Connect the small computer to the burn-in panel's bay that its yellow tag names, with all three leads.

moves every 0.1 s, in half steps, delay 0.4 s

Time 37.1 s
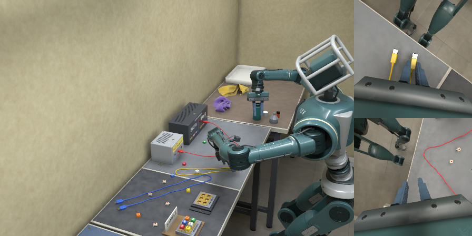C526 R601725711506595469402500481026e665684759 L558758635542591500498500400013e555697564

R432500394495430498500e371492402 L447474425
R430500395497430497500 L455478434
R432504398496434495500 L467488453
R436508403496438495500e414486367 L480492472498498501500
R448522417498446496500e437482375 L491496489
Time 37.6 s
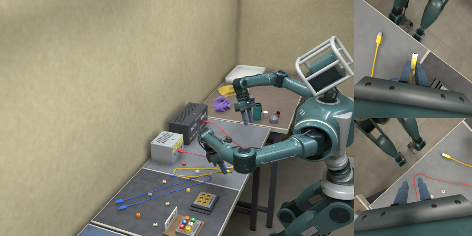C526 R583725684527593476433500426026e628683740 L544750615542591501501501400013e559692550

R459536437500456500500 L498498496
R469556457500470500500
R477568471500480500500
R483574479500484500500
R485576480500486500500
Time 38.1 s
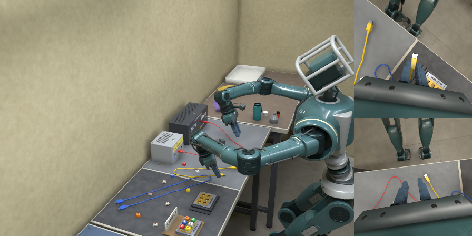C526 R569728661540591491477500403026e607682707 L539748607542591501501500400013e560691547

R488570481500488500500
R489558485500490500500
R491540489500492500500
R495526493
R497512497501498502500
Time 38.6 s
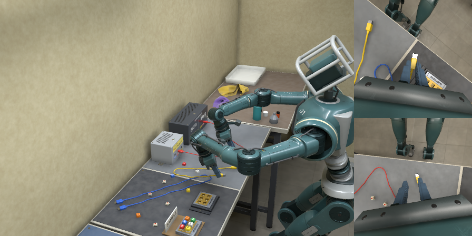C526 R563747654542591498495500400026e603693693 L539748607542591500501500400013e560691547

hold
R500500500
hold
R500502500
R502506499
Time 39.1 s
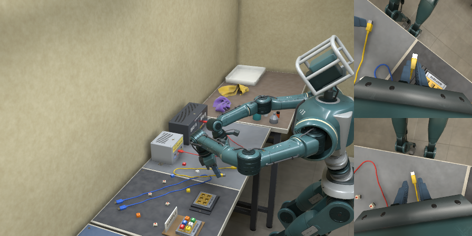C526 R561755652542591500500500400026e603696688 L539748607542591500501500400013e560691547

R504516498e500502500
R506528500500502500500e502508506
R507538501e502516506
R507542501
R503536501500502500500
